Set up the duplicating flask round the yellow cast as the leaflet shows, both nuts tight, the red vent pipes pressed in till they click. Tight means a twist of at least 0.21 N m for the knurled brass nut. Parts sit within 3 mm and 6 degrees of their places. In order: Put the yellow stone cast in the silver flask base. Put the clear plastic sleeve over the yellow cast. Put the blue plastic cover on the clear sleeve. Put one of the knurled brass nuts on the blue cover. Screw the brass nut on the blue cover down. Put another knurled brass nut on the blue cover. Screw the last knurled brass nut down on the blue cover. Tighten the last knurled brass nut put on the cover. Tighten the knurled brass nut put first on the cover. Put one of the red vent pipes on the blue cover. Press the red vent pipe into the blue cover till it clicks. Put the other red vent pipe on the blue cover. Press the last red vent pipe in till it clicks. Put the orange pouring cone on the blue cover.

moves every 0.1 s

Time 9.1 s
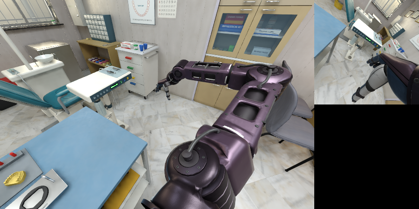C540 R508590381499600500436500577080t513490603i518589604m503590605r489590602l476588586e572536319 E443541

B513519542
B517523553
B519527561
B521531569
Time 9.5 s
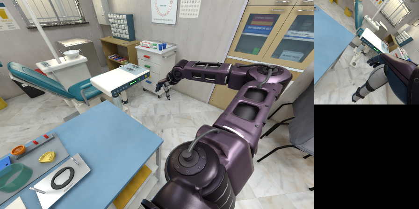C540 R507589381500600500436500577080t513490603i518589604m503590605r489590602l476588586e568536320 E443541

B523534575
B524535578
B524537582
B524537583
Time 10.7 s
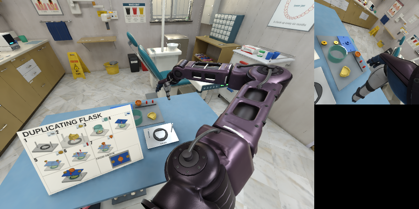C540 R508589381500600500436500577080t513490603i518589604m503590605r489590602l476588586e571536320 E443541

B508511525
B504506514
hold
hold
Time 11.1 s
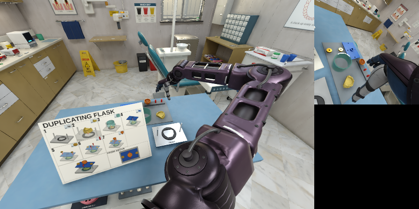C540 R508590381500600500436500577080t513490603i518589604m503590605r489590602l476588586e573536320 E443541

hold
hold
hold
R498500499
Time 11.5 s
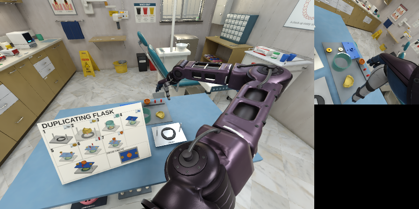C540 R508589381500600500436500577080t513490603i518589604m503590605r489590602l476588586e573536320 E443541

R499504499e500505500
R499512499e500513500
R499521499e500521500
R499527500e500525501
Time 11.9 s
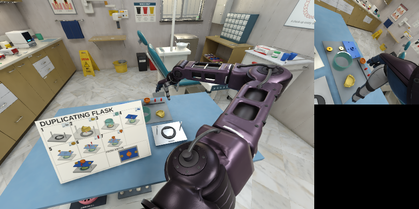C540 R508590381500600500436500577080t513490603i518589604m503590605r489590602l476588586e573537320 E443541

R499527500e499523501
R499525499e499522501
R499523498e500523500
R499521499e500524500
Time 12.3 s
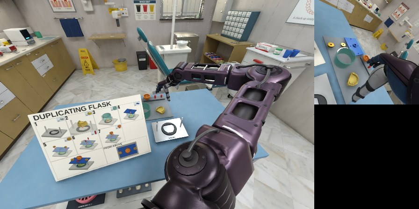C540 R508591381500600500436500577080t513490603i518589604m503590605r489590602l476588586e573536320 E443541

R499520500e500524500
R500516500e500523500
R499509499
R499502499
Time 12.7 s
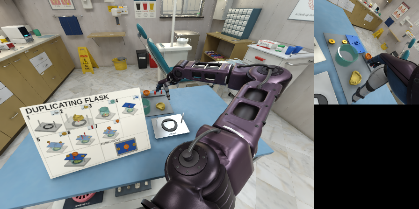C541 R508589381500600500436500577080t513490603i518589604m503590605r489590602l476588586e573536319 E443541

hold
hold
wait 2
Rr500499500
Ri501500500r500485501l500495502
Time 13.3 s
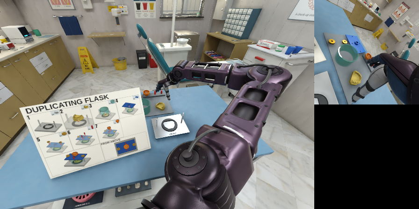C540 R508590381500600500436500577080t513490603i518589604m503590605r489590602l476588586e573536320 E443541

Ri502500500m501500500r500459492l503472506
Rm502500500r502447467l506450491
Rr502461458l506452467
Rr502484466l502473460
